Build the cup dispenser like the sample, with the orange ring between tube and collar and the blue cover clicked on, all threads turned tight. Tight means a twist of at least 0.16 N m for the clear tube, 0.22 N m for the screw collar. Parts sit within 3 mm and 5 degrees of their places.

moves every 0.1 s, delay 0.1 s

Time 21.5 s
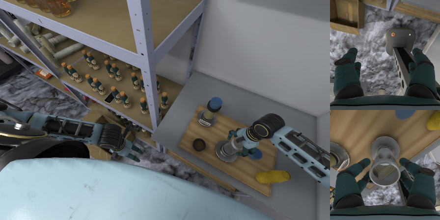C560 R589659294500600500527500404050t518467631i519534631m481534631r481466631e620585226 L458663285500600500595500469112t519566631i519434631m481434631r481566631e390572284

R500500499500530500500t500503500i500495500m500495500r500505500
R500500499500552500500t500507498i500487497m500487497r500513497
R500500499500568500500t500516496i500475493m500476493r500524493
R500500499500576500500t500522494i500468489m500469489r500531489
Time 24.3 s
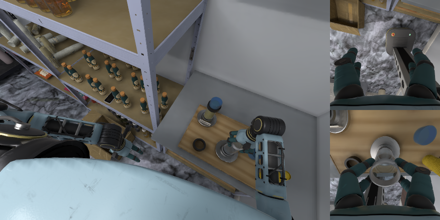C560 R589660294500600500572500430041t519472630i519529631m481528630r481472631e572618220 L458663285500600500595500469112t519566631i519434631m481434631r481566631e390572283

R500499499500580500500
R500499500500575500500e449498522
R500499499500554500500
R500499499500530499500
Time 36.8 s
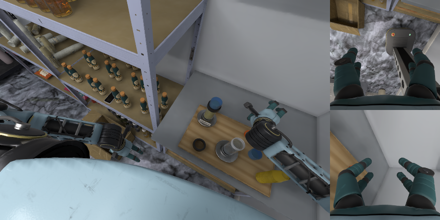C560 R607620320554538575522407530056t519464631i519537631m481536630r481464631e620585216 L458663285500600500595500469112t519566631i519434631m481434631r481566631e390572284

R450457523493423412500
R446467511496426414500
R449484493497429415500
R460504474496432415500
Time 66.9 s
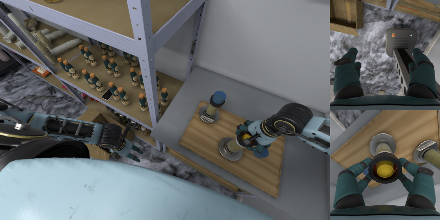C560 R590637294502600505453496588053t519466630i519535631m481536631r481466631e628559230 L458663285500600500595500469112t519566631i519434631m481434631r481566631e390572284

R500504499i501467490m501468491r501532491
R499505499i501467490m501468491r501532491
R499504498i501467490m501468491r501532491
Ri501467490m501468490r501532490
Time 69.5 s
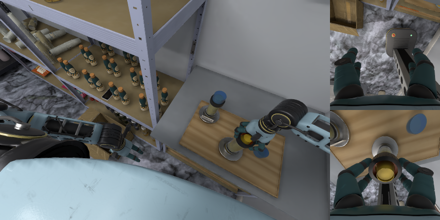C560 R590639294500600500541500409053t519466630i519535631m481535631r481466631e627564230 L458663285500600500595500469112t519566631i519434631m481434631r481566631e391572284

R501500499500576500500i502467490m502468491r502532490e499503500
R501500499500576500500i502467490m502468491r502532490
R501501499500576500500i502467490m502468491r502532490
R500501499500576500500i502467490m502468491r502532490
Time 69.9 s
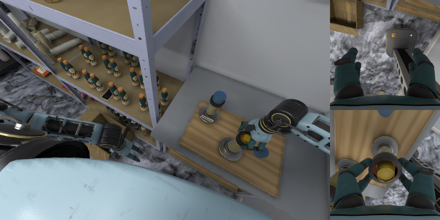C560 R590640294500600499469499405053t519466630i519535631m481535631r481466631e627565230 L458663285500600500595500469112t519566631i519434631m481434631r481566631e390572284

R500501499500575499500i502467490m502468491r502532490
R500500499500575499500i502467490m502468491r502531490e500501500
R500500499500575500500i502467490m502468491r502531490
R500501499500576500500i502467490m502468491r502531490
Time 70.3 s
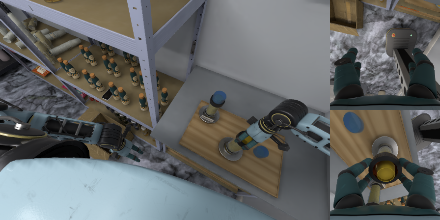C560 R590640294500600500405500470053t519466630i519535631m481535631r481466631e627566230 L458663285500600500595500469112t519566631i519434631m481434631r481566631e390572284

R500501499500576500500i502467490m502468491r502531491
R500501499500576500500i502467490m502468491r502531491
R500500499500565500500i502467490m502468491r502531491
R500500499500543500500i502467490m502468491r502531490
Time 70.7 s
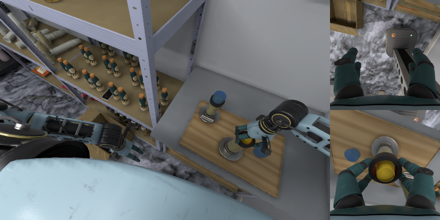C560 R590640294500600500409499542053t519466630i519535631m481535631r481466631e627568229 L458663286500600500595500469112t519566631i519434631m481434631r481566631e390572284

Ri502467490m502468491r502531490
Ri502467490m502468491r502531491
Ri502467490m502468491r502531491
Ri502467490m502468491r502531490
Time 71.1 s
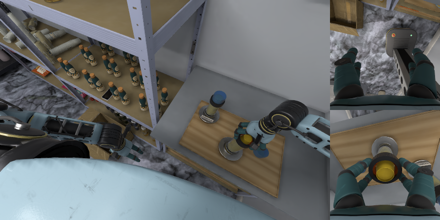C560 R590640294500600500424499565053t519466630i519535631m481536631r481466631e627568229 L458663286500600500595500469112t519566631i519434631m481434631r481566631e390572284

Rt499515497i502473493m502474493r502526493
Rt500506500i501489499m501490499r501510499
R500500499500499500500t500499500i500501500m500501500r500499500
R500500499500498500500t500497500i500503500m500503500r500497500
R500500499500495500500t500496500i500505500m500505500r500496500
R500500499500479500500t500491500i500509500m500509500r500491500
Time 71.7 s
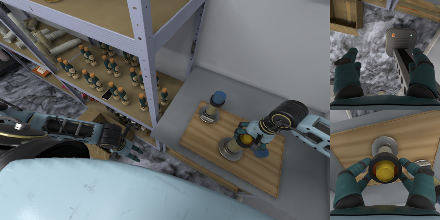C560 R590640294500600500422499562061t519462631i519539631m481539631r481462631e627568228 L458663285500600500595500469112t519566631i519434631m481434631r481566631e390572284

R500499499500458499500t499490500i500509500m500509500e500496504
R499499499500441499500t500495500i500504500m500504500r500494500
R499499499500431499500r500498500
R499500499500428500500
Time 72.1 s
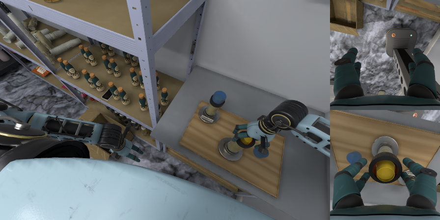C560 R590640293500600500400500504074t519455631i519545631m481545631r481456631e627567229 L458663285500600500595500469112t519566631i519434631m481434631r481566631e390572284

R500499500500426500500m500499500
R500499499500426500500
R500499499500425500500
R499500499500425500500e501494503
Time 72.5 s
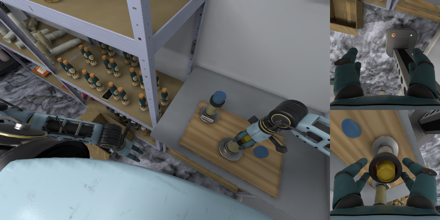C560 R590640294500600500423500436073t519455631i519545631m481545631r481456631e627566229 L458663285500600500595500469112t519566631i519434631m481434631r481566631e390572284

R499500499500425500500
R500500499500426500500
R500499499500426500500
R500499499501426500500
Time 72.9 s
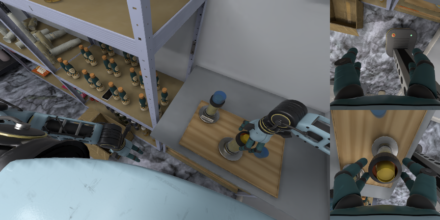C560 R590640294500600500495500400073t519455631i519545631m481545631r481456631e627565230 L458663285500600500595500469112t519566631i519434631m481434631r481566631e390572284

R500499499501425500500
R500500499501425500500
R500500499500425500500
R500500499500425500500e500495504
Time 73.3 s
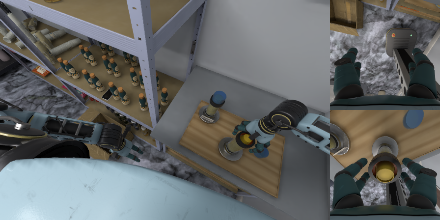C560 R590640294500600500571500429073t519455631i519545631m481545631r481456631e627564230 L458663285500600500595500469112t519566631i519434631m481434631r481566631e390572284

R499499499500425500500
R499499499500426500500
R499499498500426500500
R500499499501426500500
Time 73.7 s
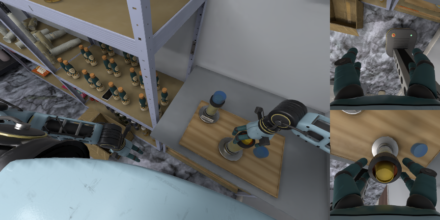C560 R589640294500600500600500505073t519455631i519545631m481545631r481456631e627563231 L458663285500600500595500469112t519566631i519434631m481434631r481566631e390572284

R500500499501425500500
R500500499500425500500
R500500499500425500500e500496503
R500499499500426500500
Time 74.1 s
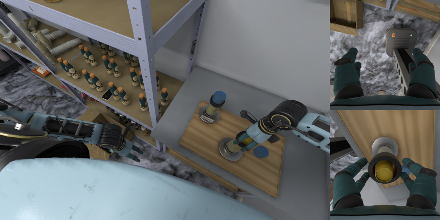C560 R590640294500600500555500583073t519455631i519545631m481545631r481456631e627562231 L458663285500600500595500469112t519566631i519434631m481434631r481566631e390572284

R500499499500426500500
R500500499500426500500
R500500499500428500500
R500500499500446500500
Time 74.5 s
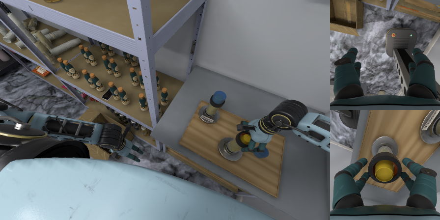C560 R590640294500600500487500599073t519455631i519545631m481545631r481456631e628561231 L458663285500600500595500469112t519566631i519434631m481434631r481566631e390572284

R500499499500468500500
hold
hold
R499500499
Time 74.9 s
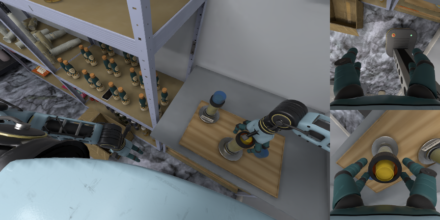C560 R590640294500600500460500592073t519455631i519545631m481545631r481456631e628561231 L458663285500600500595500469112t519566631i519434631m481434631r481566631e390572284

hold
R499500499500502500500t500512500i500489500m500489500r500511500
R500500499500504500500t500513500i500488500m500488500r500512500
R500499499500516500500i500488500m500488500r500512500
R500499498500537500500t500503500i500494500m500495500r500506500e500498501
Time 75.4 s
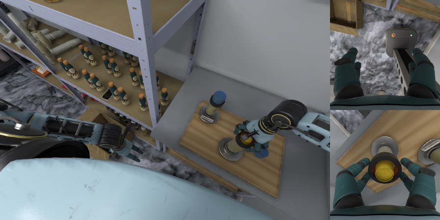C560 R590640294500600500462500593058t519464631i519538631m481537631r481463631e627561232 L458663285500600500595500469112t519566631i519434631m481434631r481566631e390572284

R500499498500556500500t500511498i500482497m500484497r500517497
R499500498500568500500t500519496i500470493m500471493r500529493
R499500499500572500500t499521495i500466491m500468491r500532491
R499499498500574500500
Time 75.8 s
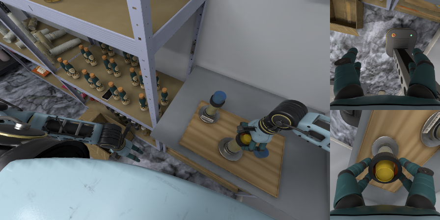C560 R590640293500600500521500598054t519466630i519536631m481535631r481465631e628561231 L458663285500600500595500469112t519566631i519434631m481434631r481566631e390572283

R499499498500574500500
R499499498500574500500
R499499498500574500500
R499499499500575500500e500501500
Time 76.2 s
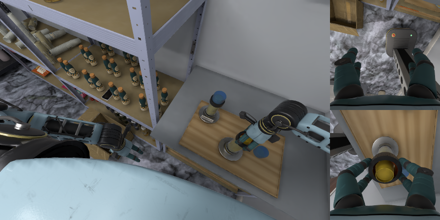C560 R589640293500600500586500551054t519466630i519536631m481535631r481466631e627563230 L458663285500600500595500469112t519566631i519434631m481434631r481566631e390572283

R499499499500575500500
R499499499500575500500
R499499499500574500500
R499499499500574500500
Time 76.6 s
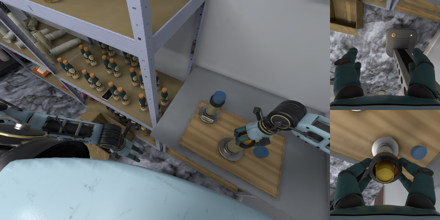C560 R589640293500600500596500471054t519466630i519536631m481535631r481466631e627563230 L458663285500600500595500469112t519566631i519434631m481434631r481566631e390572283

R499499499500574500500
R499499499500575500500
R499499499500575500500e499501502
R499499499500574500500
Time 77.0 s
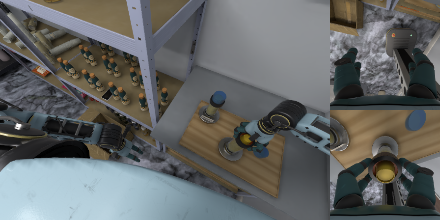C560 R589640293500600500543500410054t519466630i519536631m481535631r481466631e627565230 L458663285500600500595500469112t519566631i519434631m481434631r481566631e390572283

R499499499500574500500
R499499499500574500500
R499499499500575500500
R499499499500575500500
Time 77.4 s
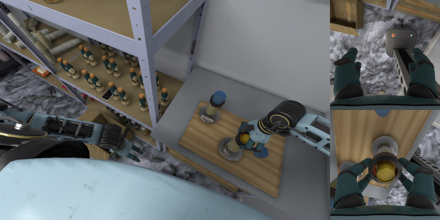C560 R589640294500600500463500407054t519466630i519536631m481535631r481466631e627566230 L458663285500600500595500469112t519566631i519434631m481434631r481566631e390572283

R499499499500574500500
R499499499500574500500
R499499499500574500500e499502501
R500499499500575500500
